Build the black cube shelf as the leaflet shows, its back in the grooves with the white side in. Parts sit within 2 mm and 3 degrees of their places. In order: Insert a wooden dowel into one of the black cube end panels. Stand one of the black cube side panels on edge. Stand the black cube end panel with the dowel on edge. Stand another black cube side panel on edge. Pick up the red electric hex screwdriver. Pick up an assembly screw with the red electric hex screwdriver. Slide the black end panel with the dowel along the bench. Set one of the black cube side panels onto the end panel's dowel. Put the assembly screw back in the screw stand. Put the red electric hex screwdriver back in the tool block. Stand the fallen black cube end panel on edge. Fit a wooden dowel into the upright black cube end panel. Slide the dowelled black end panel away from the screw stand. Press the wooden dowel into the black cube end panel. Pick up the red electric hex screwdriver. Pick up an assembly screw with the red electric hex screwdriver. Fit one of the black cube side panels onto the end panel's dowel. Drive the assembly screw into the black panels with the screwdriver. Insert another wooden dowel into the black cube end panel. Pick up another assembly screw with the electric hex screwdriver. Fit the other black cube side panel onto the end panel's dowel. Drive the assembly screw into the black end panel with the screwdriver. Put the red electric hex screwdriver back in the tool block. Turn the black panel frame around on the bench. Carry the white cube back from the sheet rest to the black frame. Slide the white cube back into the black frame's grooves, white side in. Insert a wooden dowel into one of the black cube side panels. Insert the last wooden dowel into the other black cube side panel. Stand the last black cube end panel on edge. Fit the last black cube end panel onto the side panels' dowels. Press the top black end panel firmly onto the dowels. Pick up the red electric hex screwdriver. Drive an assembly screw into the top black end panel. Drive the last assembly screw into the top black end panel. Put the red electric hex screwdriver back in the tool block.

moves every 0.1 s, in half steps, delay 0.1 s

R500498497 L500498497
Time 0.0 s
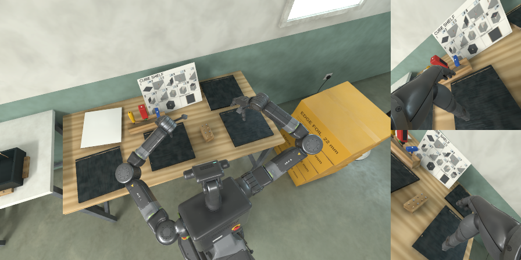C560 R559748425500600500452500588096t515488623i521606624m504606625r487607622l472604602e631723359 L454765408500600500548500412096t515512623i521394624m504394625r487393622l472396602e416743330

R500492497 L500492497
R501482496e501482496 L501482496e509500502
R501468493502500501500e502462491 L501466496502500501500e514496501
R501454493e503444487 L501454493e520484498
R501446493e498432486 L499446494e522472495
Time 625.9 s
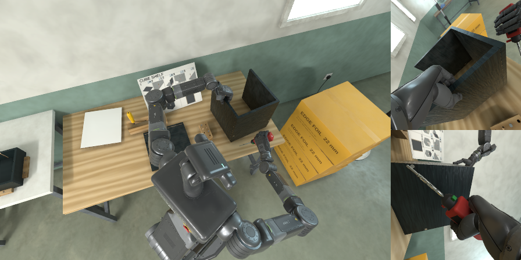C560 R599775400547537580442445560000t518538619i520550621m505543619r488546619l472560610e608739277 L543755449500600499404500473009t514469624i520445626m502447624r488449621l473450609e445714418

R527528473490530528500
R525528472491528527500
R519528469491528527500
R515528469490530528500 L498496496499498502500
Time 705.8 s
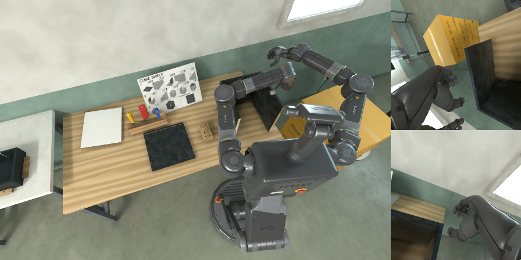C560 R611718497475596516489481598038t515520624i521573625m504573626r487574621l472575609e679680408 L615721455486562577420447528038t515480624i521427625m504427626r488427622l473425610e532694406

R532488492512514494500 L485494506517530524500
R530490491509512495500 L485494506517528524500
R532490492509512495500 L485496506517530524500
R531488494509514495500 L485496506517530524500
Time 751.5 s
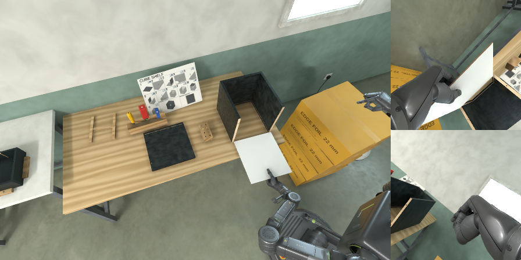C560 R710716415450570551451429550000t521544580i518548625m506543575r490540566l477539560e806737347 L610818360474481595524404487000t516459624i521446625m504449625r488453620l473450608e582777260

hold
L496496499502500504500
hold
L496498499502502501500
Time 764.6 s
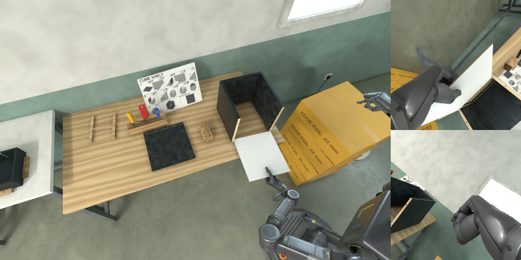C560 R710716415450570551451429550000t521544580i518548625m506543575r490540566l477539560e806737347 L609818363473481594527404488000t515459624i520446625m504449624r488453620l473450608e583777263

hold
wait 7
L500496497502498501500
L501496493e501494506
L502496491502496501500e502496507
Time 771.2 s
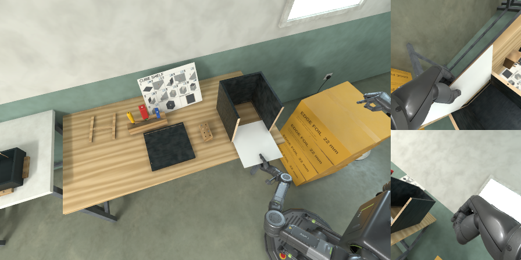C560 R709716416450570551451429550000t521544580i518548625m506543575r490540566l477539560e806737347 L602818386469481593528404489000t515459624i520445625m503449624r487452620l473450608e592775278

hold
hold
hold
hold
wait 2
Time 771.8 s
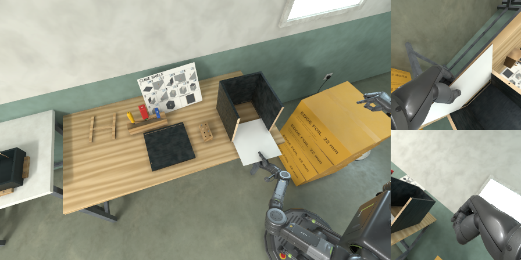C560 R709716416450570551451429550000t521544580i518548625m506543575r490540566l477539560e806737347 L601818389469481593528404490000t515459624i520445625m503449624r487452620l473450608e593775280

L498496499
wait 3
Lt498473487i500514494m502509495r500501500
Lt500497499i500501499m500501499r500501500
Lt500501500i499499500m500499500r500499500l500499500
L500498497t499501499i499499500m499498500r500498500l500498500
Lt499501499i500498500m500498500r500497500l500497500
Lt499502500i500498500m500498500r500497500l500497500
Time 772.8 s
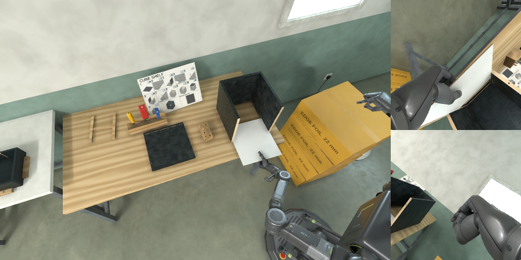C560 R709716416450570551451429550000t521544580i518548625m506543575r490540566l477539560e806737347 L601818389469481593528405489000t516461624i520444625m503448625r487452621l473449608e593775280

Lt500508500i500492500m500492500r500489500l499490500
Lt500512500i500485499m501487500r500489500l499485501
Lt500510500i501488499r500490500
Li501496500r500491501l500492500
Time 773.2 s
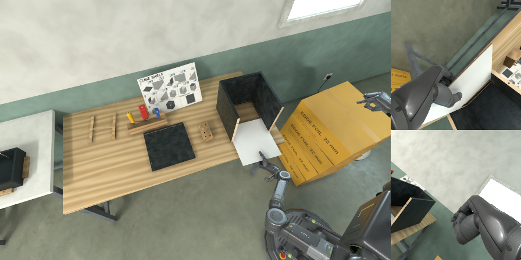C560 R710716416450570551451429550000t521544580i518548625m506543575r490540566l477539560e806737347 L601818389469480593528405489012t515466624i520438625m502441625r487444621l473441608e593775280

Li500503501
Ll500498500
hold
Li500501500
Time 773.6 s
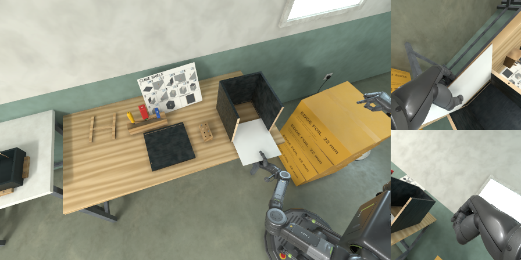C560 R710716416450570551451429550000t521544580i518548625m506543575r490540566l477539560e806737347 L601818389469480593528405489027t515474624i521431625m503433625r487433621l473431609e593775280

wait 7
R494504495500498500500 L509498473t500505501i500495500m501495501r500494500l500495500
R488510490500496500500 L516498446t500508501i500491500m501491501r500491500l500491500
R480518486500492500500 L525498415499496494500t500507500m500492500
R475522483500490500500 L528494402499492489500
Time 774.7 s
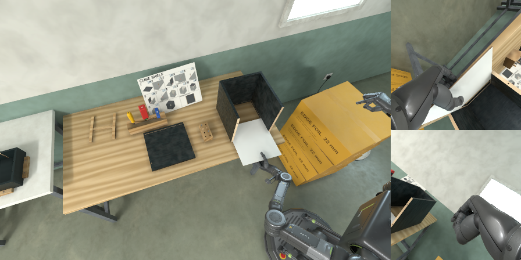C560 R709717415450570550450429550000t521544580i518548625m506543575r490540566l477539560e806737347 L603818385469481593528405489036t515478625i521428626m504428626r487427622l473425609e591776277

R473524483500488500500 L527490419497484482500
R471526482500488500500 L519490448494476475500
R473526483499490502500 L512488479494472469500
R473528483499490502500 L508488493494472467500e511498519
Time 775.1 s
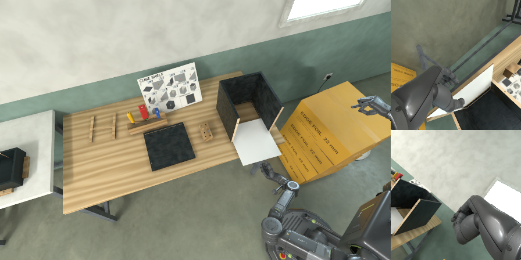C560 R704722412446570547447429546000t521544580i518548625m506543575r490540566l477539560e806738346 L607817370459487590518402494043t515482624i521424626m504424625r487424622l473421609e588777270

R471528482500490500500 L506488499495472468500
R471526482500488500500 L503488503495472468500
R471526482500488500500 L503488503495472468500
R471526482499488502500 L502486501494474467500
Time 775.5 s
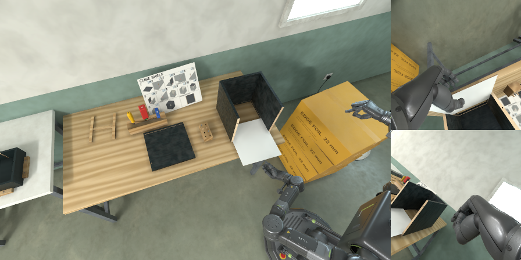C560 R698728409443570542444429543000t521544580i518548625m506543575r490540566l477539560e806738347 L608816369441501581497400499044t515482624i521424626m504424625r487424622l473421609e590777274

R471526482500490500500 L503488500494474467500
R472526480500490500500 L500488500492472468500
R472526480500490500500 L500488503494472469500
R472526480499488502500 L502486504495472468500
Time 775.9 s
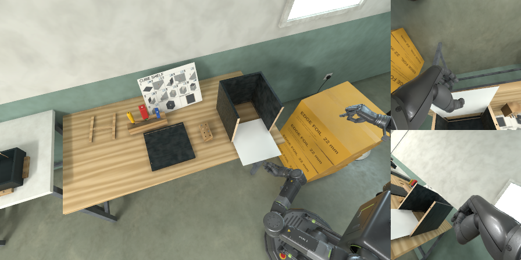C560 R694733406440570539442429539000t521544580i518548625m506543575r490540566l477539560e805738348 L608815369431516571478402501044t515482624i521424626m504424625r487424622l473421609e592777277

R471526482499488502500 L500488503495474468500
R472526480500488500500 L502488501495474468500
R472526480500490500500 L499488502494474469500
R472526480500490500500 L499486502492472468500
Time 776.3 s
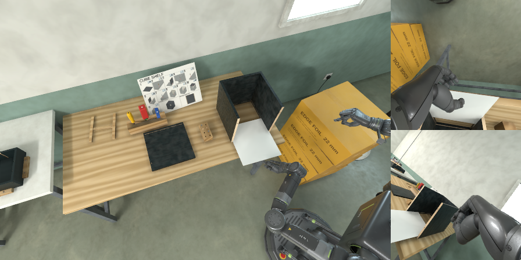C560 R688739402437570533439429535000t521544580i518548625m506543575r490540566l477539560e804738351 L608813369425537555455411498044t515482624i521424626m504424625r487424622l473421609e595777280

R472526480500490500500 L499486502492472468500
R474526479500488500500 L499488502495472468500
R474526479500488500500 L499488502495474468500
R472526477499490502500 L497488500494474469500
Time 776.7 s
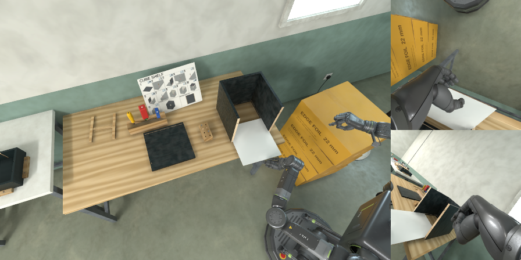C560 R682744399435570528437429530000t521544580i518548625m506543575r490540566l477539560e802738353 L608812369426555539438422492044t515482624i521424626m504424625r487424622l473421609e597777284

R472524477500490500500 L499486502494474469500
R473524476500490500500 L497488503495472468500
R475526477500488500500 L496488502494472467500
R475526477499490502500 L496488502492472468500
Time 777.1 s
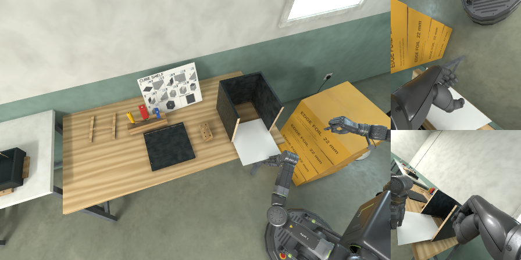C560 R678749395433570524435429527000t521544580i518548625m506543575r490540566l477539560e800739357 L608811369433569525426434484044t515482624i521424626m504424625r487424622l473421609e599776286

R475524477500490500500 L497488500494474469500
R473524476500490500500 L497488500494472469500
R473524476500490500500 L496490499495474468500
R474526474499490502500 L494488501495474468500
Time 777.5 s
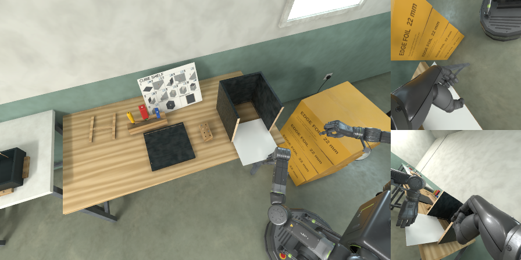C560 R673754392431570519434429522000t521544580i518548625m506543575r490540566l477539560e798741361 L607810369446583511418450473044t515482624i521424626m504424625r487424622l473421609e601775288

R474526474500488500500 L493488499495472468500
R476524473500488500500 L493486499494472469500
R474524474500490500500 L487484497495470471500
R476524473499490502500 L481482495497470472500
